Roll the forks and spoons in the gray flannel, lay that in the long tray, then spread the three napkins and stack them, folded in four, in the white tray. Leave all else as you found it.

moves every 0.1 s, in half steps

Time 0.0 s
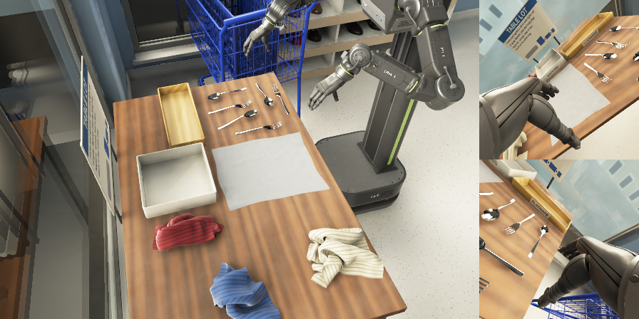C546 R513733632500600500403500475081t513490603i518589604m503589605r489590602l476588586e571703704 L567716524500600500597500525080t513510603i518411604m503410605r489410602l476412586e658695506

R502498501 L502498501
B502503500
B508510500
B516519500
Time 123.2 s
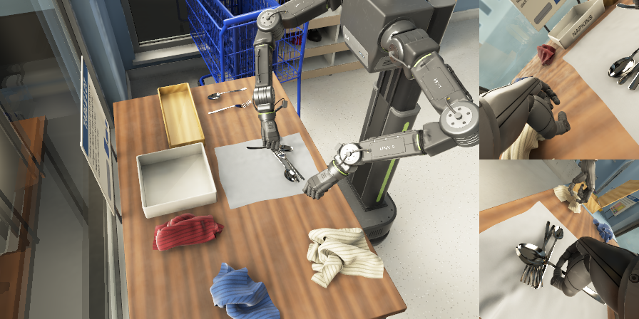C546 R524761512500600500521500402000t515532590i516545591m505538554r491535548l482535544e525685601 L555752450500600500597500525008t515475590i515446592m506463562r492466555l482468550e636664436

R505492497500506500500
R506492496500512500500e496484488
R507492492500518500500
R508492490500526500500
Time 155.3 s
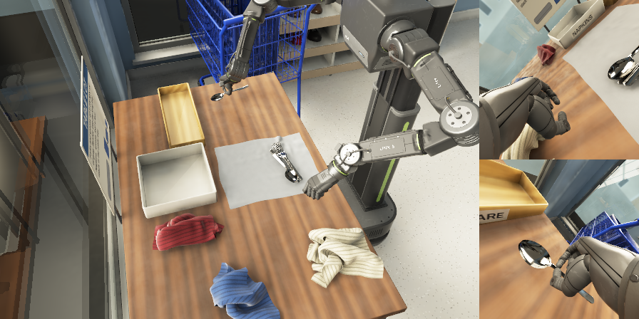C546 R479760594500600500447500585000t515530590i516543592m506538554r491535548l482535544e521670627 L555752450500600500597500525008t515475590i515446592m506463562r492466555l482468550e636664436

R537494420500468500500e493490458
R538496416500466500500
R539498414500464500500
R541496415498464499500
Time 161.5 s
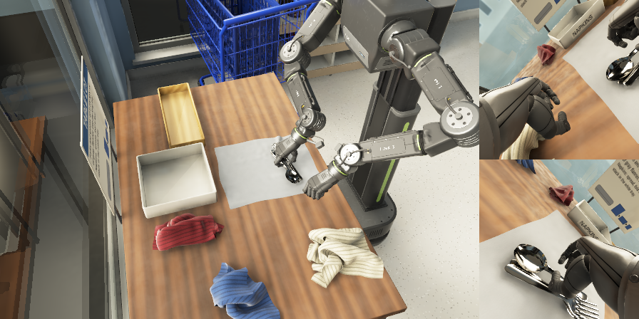C546 R534762492500600500406500465007t515525590i515554591m506537562r491534555l482533550e547703575 L555752450500600500597500525008t515475590i515446592m506463562r492466555l482468550e636664436

R499464508500498500500 L502498507500502500500
R493466521500494500500 L499498515500508500500
R486468535500488500500 L496496524500516500500
R477474558500480500500 L494494538500524500500
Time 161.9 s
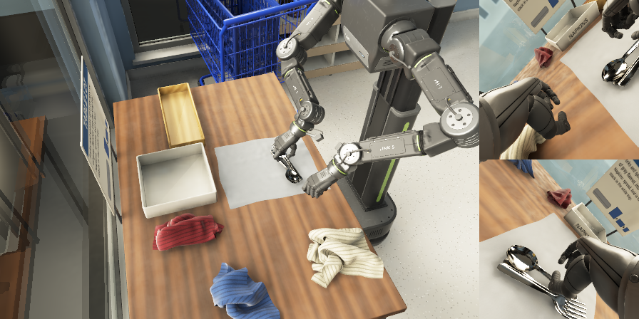C546 R533757495500600500408500461007t515525590i515554591m506537562r491534555l482533550e544702579 L555752452500600501598500520008t515475590i515446592m506463562r492466555l482468550e636665436

R469476576500474500500e438480585 L491492552500532500500
R462480591500468500500e433472602 L488492561498538499500
R459484598500466500500e436466611 L486492567499542502500
R458484602500464500500e446466619 L487492570500544500500
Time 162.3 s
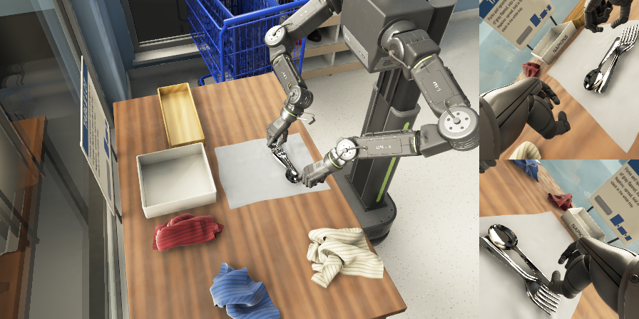C546 R527754510499600500416499445007t515525590i515554591m506537562r491534555l482533550e534698595 L553751462500600500600500499008t515475590i515446592m506463562r492466555l482468550e636668437

R459484604501464498500e458464621 L488492568500544500500
R459484604501464498500e470468623 L488492568500544500500
R463486606501464498500e481468622 L488492568500542500500
R471488606500464500500 L489492566500542500500
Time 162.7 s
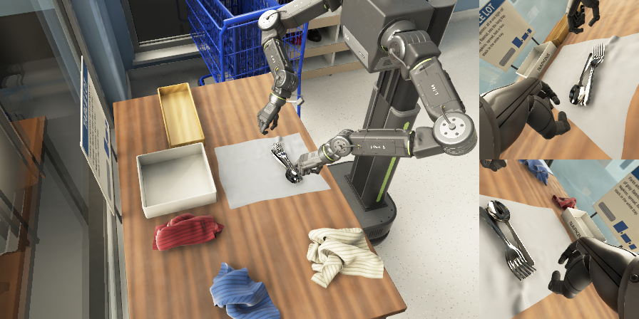C546 R520752527500600500429499429007t515525590i515554591m506537562r491534555l482533550e528693615 L551750473500600500597500474008t515475590i515446592m506463562r492466555l482468550e635674437

R481490608500464500500 L491492565502540501500
R493492609500464500500 L494494561502540501500
R505494611501464498500 L496494558500538500500
R513496612501464498500 L496496556500536500500
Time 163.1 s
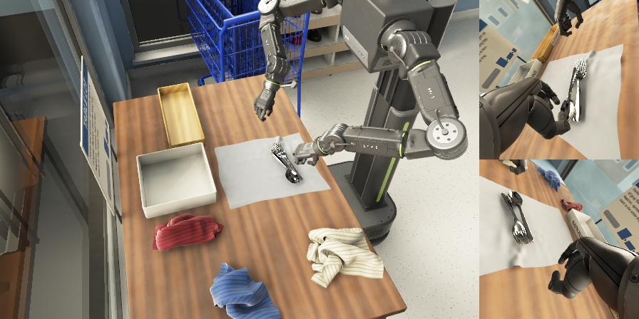C546 R519750545499600499445499416007t515525590i515554591m506537562r491534555l482533550e528687635 L549749482500600500588500453008t515475590i515446592m506463562r492466555l482468550e632679438

R518496611501464498500e522446604 L496494556500536500500
R520498612501464498500e527442597 L498496556500536500500
R520496612501464498500e531438592 L499494554500536500500
R519498603501468498500e532444580 L498496550500532500500
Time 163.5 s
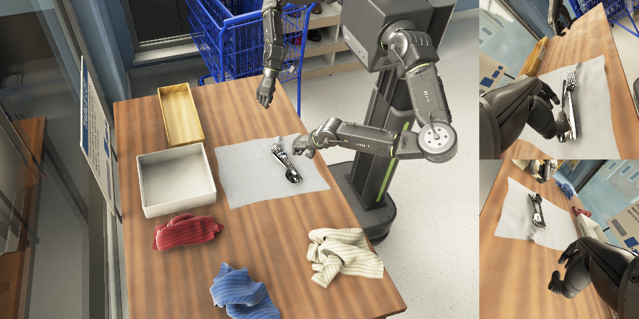C546 R522750563500600499464499407007t515525590i515554591m506537562r491534555l482533550e533678652 L549748491500600500577500436008t515475590i515446592m506463562r492466555l482468550e628684440

R516498592500472500500e529446564 L498496544502528501500
R513498570500478500500e523458545 L499496534502522501500
R509498549500484500500 L501498523500514500500
L500498513500508500500
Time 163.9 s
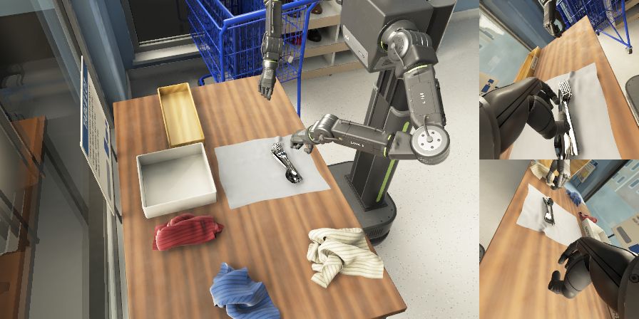C546 R524749574499600499476499403007t515525590i515554591m506537562r491534555l482533550e538671662 L548748497500600500568500427008t515475590i515446592m506463562r492466555l482468550e625688441

R503500511
hold
hold
hold
B500501500
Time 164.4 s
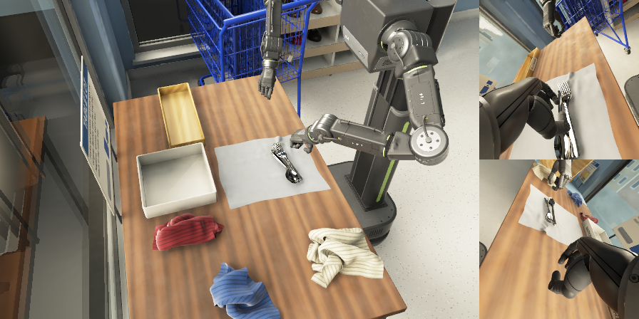C546 R524749575500600499476499403007t515525590i515554591m506537562r491534555l482533550e538670663 L548748497500600500568500426008t515475590i515446592m506463562r492466555l482468550e624688441

B500508500
B500521500
B500536500
B500548500
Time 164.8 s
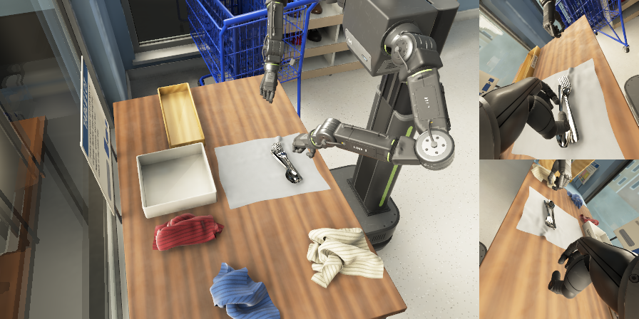C546 R526750566500600499476499403007t515525590i515554591m506537562r491534555l482533550e540670655 L551748488500600500568500426008t515475590i515446592m506463562r492466555l482468550e626688434

B500555500
B500558500
B500557499
R500500506500500500500 B500550499
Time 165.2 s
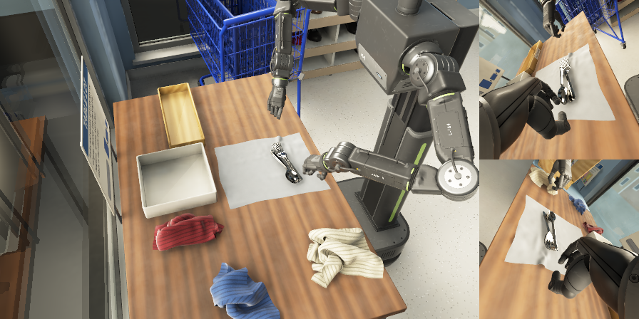C546 R533749542500600500476499403007t515525590i515554591m506537562r491534555l482533550e546670633 L557748464500600500567500426008t515475590i515446592m506463562r492466555l482468550e632688411

B500539500
B500526500
hold
hold
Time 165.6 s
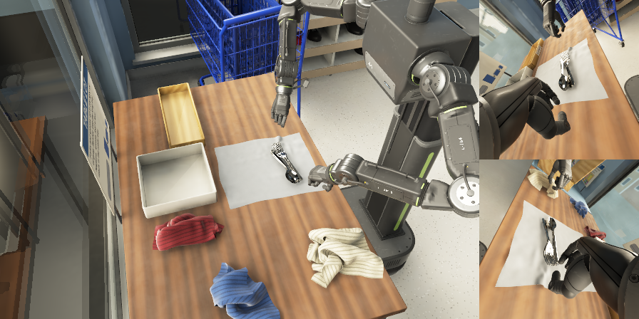C546 R535749533500600500476500403007t515525590i515554591m506537562r491534555l482533550e549670622 L559748455500600501567500426008t515475590i515446592m506463562r492466555l482468550e635688400

hold
hold
hold
hold
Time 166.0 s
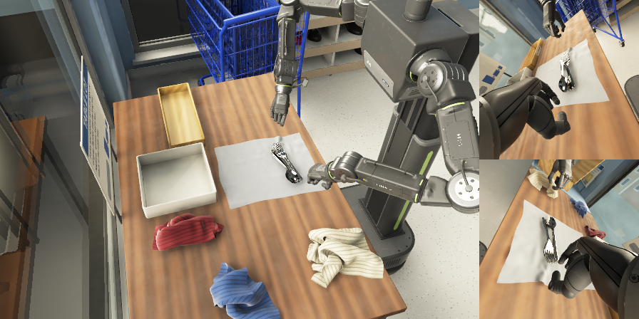C546 R535749534500600500476499403007t515525590i515554591m506537562r491534555l482533550e549670622 L559748456500600500567500426008t515475590i515446592m506463562r492466555l482468550e635688400

hold
hold
hold
hold
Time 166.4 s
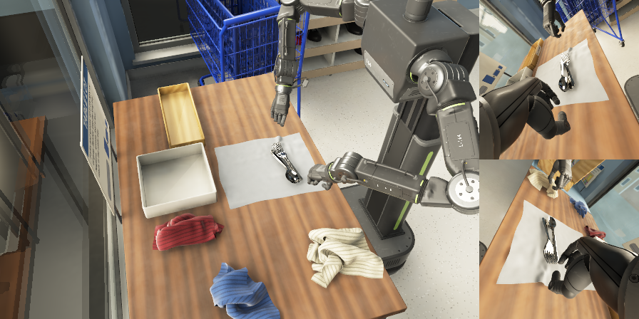C546 R535749534500600500476499403007t515525590i515554591m506537562r491534555l482533550e549670622 L559748456500600500567500426008t515475590i515446592m506463562r492466555l482468550e635688400

Rt500497504i499505506m499500505r500499502
Rt500487512i499516513m499502519r500498514l501498505
Rt500476514i500528513m498521537r499510535l500502524
Rt499470509i503528506m498548537r497541544l497523539
